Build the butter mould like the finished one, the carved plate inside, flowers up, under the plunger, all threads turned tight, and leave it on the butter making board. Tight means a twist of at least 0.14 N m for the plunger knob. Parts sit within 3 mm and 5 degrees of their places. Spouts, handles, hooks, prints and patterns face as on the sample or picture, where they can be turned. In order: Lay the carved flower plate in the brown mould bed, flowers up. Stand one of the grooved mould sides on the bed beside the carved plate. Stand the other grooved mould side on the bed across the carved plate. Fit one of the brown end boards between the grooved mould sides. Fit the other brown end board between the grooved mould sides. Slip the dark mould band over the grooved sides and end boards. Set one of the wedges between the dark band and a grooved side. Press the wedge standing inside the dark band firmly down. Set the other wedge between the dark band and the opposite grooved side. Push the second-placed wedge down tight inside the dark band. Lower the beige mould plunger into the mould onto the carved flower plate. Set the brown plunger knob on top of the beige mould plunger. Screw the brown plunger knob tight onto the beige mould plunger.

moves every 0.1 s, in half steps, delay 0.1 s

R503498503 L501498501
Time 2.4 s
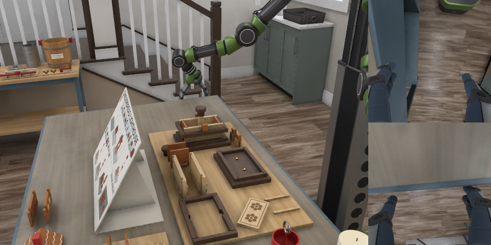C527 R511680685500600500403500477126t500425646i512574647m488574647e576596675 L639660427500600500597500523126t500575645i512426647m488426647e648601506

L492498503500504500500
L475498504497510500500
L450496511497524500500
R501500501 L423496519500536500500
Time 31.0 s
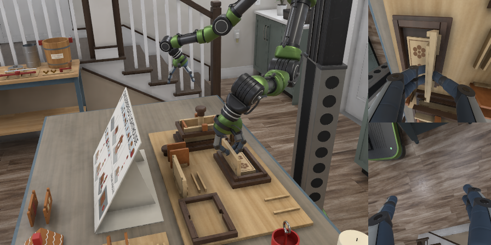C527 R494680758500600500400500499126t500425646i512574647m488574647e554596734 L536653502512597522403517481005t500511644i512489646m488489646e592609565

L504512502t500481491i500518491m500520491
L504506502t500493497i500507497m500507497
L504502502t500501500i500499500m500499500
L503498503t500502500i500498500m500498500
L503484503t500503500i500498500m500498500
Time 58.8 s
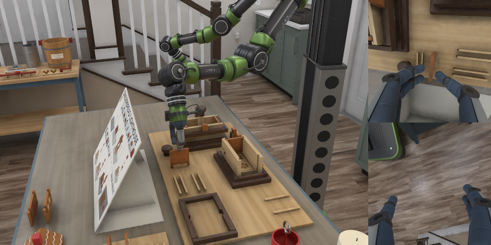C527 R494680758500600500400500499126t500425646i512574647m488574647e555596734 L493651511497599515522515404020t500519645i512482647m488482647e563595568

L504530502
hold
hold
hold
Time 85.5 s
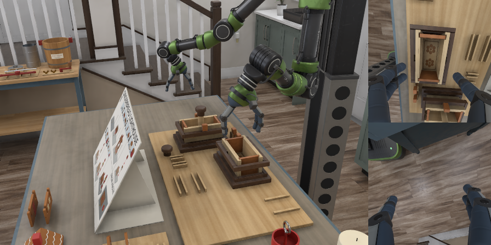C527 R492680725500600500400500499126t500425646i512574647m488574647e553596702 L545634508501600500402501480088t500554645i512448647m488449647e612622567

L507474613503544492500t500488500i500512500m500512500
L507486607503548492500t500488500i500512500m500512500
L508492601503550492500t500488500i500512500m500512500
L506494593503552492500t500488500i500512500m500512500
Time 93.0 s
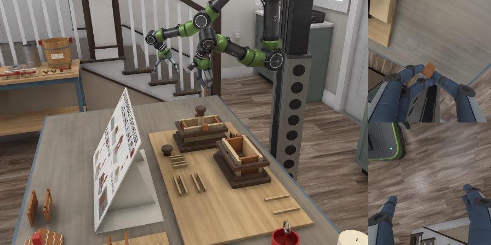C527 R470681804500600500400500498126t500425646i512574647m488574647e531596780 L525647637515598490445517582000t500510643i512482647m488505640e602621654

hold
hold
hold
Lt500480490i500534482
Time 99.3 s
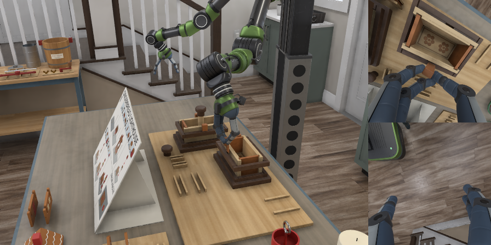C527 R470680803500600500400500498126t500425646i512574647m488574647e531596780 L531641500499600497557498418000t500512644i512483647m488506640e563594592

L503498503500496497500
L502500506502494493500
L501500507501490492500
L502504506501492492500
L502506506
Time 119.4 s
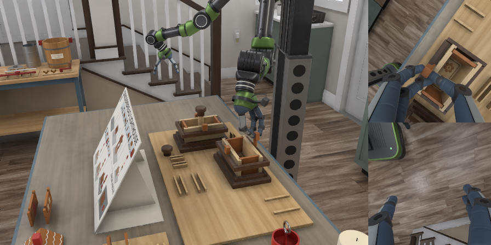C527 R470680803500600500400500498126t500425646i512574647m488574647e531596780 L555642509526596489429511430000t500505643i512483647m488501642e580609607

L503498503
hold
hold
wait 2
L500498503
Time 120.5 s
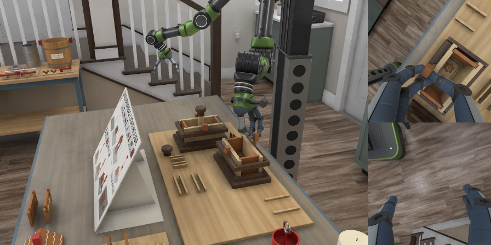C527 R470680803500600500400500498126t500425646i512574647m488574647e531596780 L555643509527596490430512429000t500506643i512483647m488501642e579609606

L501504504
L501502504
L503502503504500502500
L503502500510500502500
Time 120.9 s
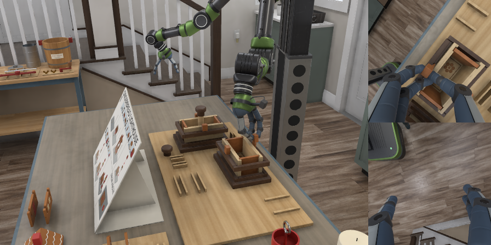C527 R470680803500600500400500498126t500425646i512574647m488574647e531596780 L555644509527596490431512429000t500506643i512483646m488501642e579609607

L505500496515500503500
L504500492519500504500
L505500490521500506500
L505500488524500506500
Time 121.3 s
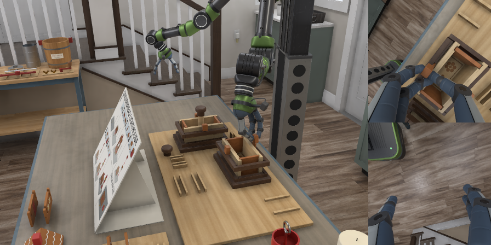C527 R470680804500600500400500498126t500425646i512574647m488574647e531596780 L555644509526597496431516430000t500506643i512483646m488501642e579607603

L505502490519500504500
L504502492514500504500
Li500530484
hold
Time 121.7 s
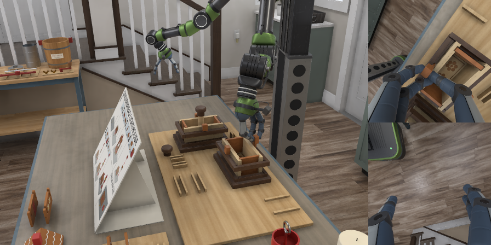C527 R470680804500600500400500498126t500425646i512574647m488574647e531596780 L555644508523597507430521432000t500506643i512483646m488501642e579603597

hold
hold
L503504500
L504506499500500503500
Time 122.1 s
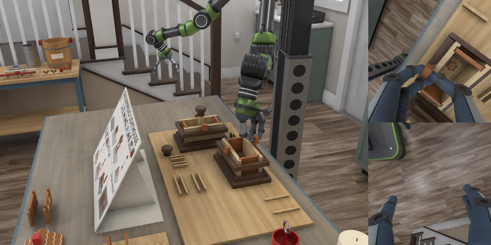C527 R470680804500600500400500498126t500425646i512574647m488574647e530596780 L555644507522597508430522432000t500506643i512483646m488501642e579602596

L504510499
L503516500
L501520502
L501522502t500481490
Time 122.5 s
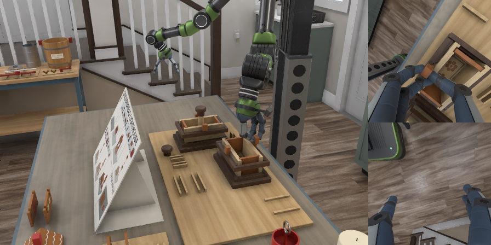C527 R470680804500600500400500498126t500425646i512574647m488574647e530596780 L555645507521597508430521432000t500505643i512483646m488502642e579602596

L501526502
L501528502
L501530502
L501532502
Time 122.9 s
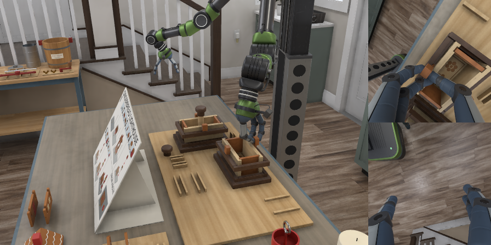C527 R470680804500600500400500498126t500425646i512574647m488574647e530596780 L555646507521597508430521432000t500505643i512482646m488501642e579602596

L503534500
L503534500
hold
Lt500477486i500526490
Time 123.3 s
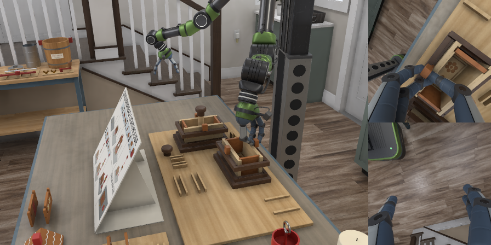C527 R470680804500600500400500498126t500425646i512574647m488574647e530596780 L555648507521597508430521432000t500504642i512482646m488501642e579603596

hold
hold
hold
L504518502t500484491i500521492m500510495
L503510500t500495497i500508498m500504498
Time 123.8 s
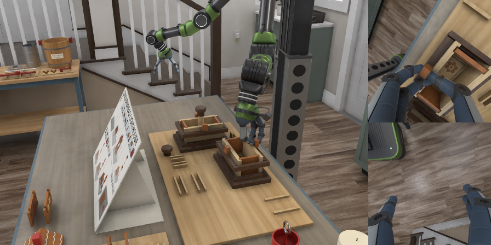C527 R470680804500600500400500498126t500425646i512574647m488574647e530596780 L555648507521597508430521432000t500503641i512480647m488501642e579602596

L503504500t500501500i500499500m500499500
L503496500t500502500i500499500m500498500
L504482502t500504500i500498499m500498500
L504468502t500505500i500497499m500497500
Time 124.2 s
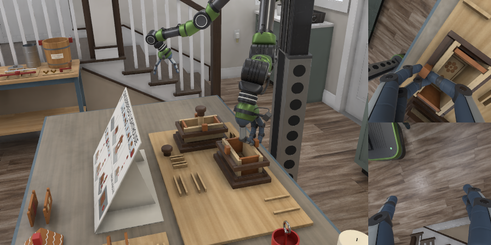C527 R470680804500600500400500498126t500425646i512574647m488574647e530596780 L554648507521597509430521432000t500505641i512477647m488498642e579602596

L503460500500506503500t500513503i500493500m500485503
L500460500500516506500t500514504i500493500m500482504
L499472498502534512500t500511503i500497500m500480504
L495484497503550516500t500506501i500502499m500489502
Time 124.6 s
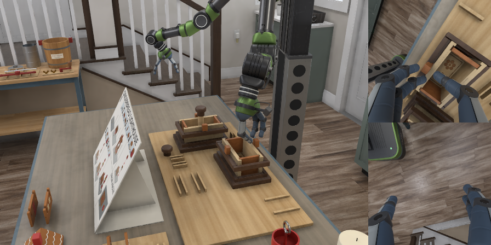C527 R470680804500600500400500498126t500425646i512574647m488574647e531596780 L554643506520598507426520436023t500518644i512471647m488485645e579602595

L493492495504558517500t500504501i500505500m500496501
L492496496504558517500i500506500
L495502497504546515500i500505500
L495506497503530510500
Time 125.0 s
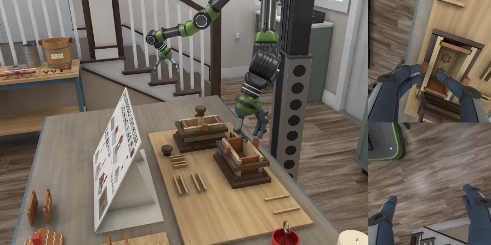C527 R470680803500600500400500498126t500425646i512574647m488574647e531596780 L553642505513599505409514461029t500523646i512476647m488478646e581600593

L497512500502516506500
L498514501
L500516503
L500522503
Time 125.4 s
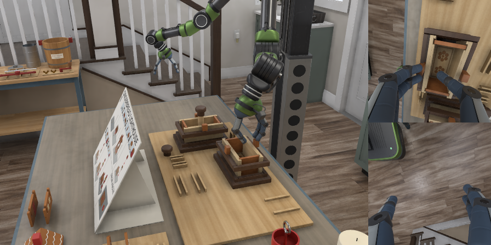C527 R470680804500600500400500498126t500425646i512574647m488574647e531596780 L552643505511599505405512470028t500523646i512477646m488478646e582599591

L498528501
L498534501i500501501
L498538501
L498540501m500501501
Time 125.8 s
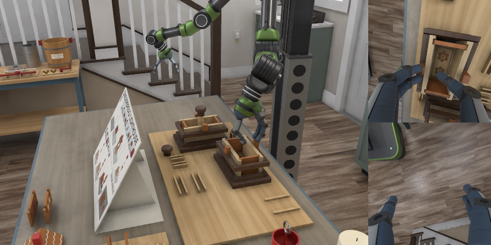C527 R470680804500600500400500498126t500425646i512574647m488574647e530596780 L552644505511599504405512470028t500523646i512478646m488478646e581599590

L500540503
L500540503i500501502
L500542503m500501502
L500544503m500501502
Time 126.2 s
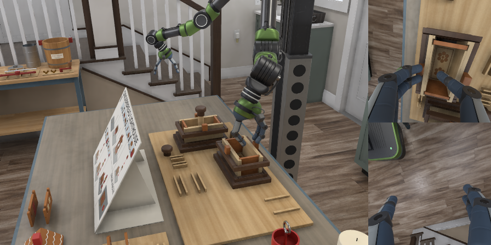C527 R470681804500600500400500498126t500425646i512574647m488574647e530596780 L552645505512599504405512470028t500523646i512478646m488477646e581598590

hold
hold
L501536504
L501526507m500502503
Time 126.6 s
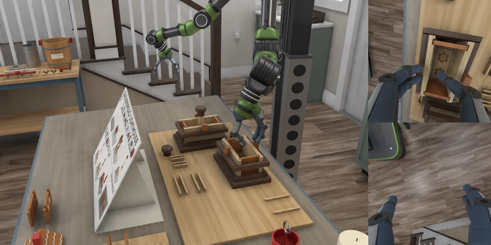C527 R470681804500600500400500498126t500425646i512574647m488574647e530595780 L552645505512599504405513470028t500523646i512478646m488477646e581598590

L501518507i500501503
L501514507501500504500
L502510506i500501502
L502508506i500501501
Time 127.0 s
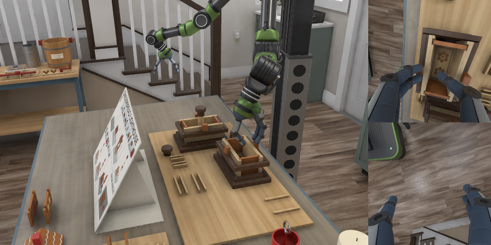C527 R470680804500600500400500498126t500425646i512574647m488574647e530596780 L552645505512599504405513471028t500523646i512478648m488478648e581599591

L501506504
L501506504m500501500
L501504502i500501500
Li500501499m500501499
L501502504
L501498504m500501499
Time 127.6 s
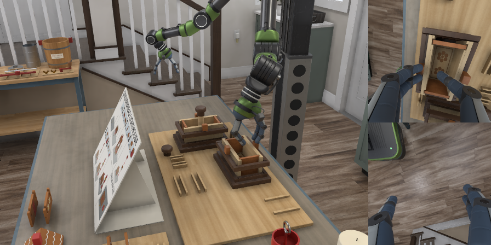C527 R470680804500600500400500498126t500425646i512574647m488574647e530596780 L552645505511599504405512471028t500523646i512478648m488478648e581599591

L501490502i500501499m500501499
L501482502m500500499
L503472500i500500499
L504466502i500499500m500499500
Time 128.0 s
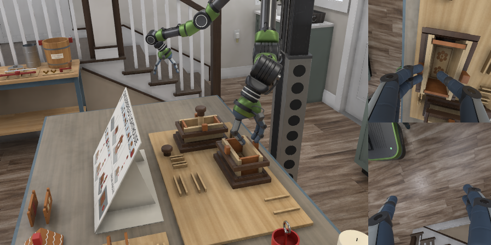C527 R470680803500600500400500498126t500425646i512574647m488574647e531596780 L551644505511599504405512471026t500523646i512479647m488479647e581599591

L504472502
hold
hold
hold
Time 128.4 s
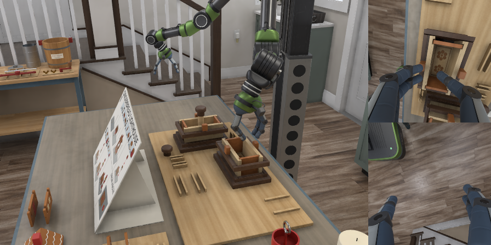C527 R470680804500600500400500498126t500425646i512574647m488574647e531596780 L552640505511599504405511470027t500523646i512479647m488479647e581599590

hold
L496490514t500503500i500496500m500496500
L489480527
L477474553i500497500m500497500
L465472577500502503500
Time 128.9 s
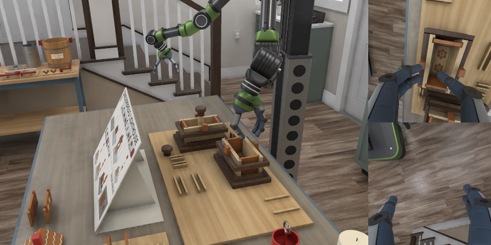C527 R470680803500600500400500498126t500425646i512574647m488574647e531596780 L551639506511599504405511470032t500525646i512476647m488476647e581599591

L455472601
L448472615500502503500
L444474623500504503500
L444476626
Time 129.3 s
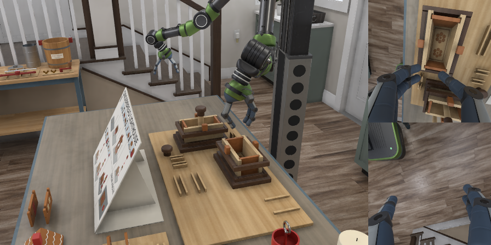C527 R470680803500600500400500498126t500425646i512574647m488574647e531596780 L544634519510599504405510471034t500526646i512475647m488475647e580606601

L445476627500504503500
L444476629
L442474627500504503500
L442474627500504503500
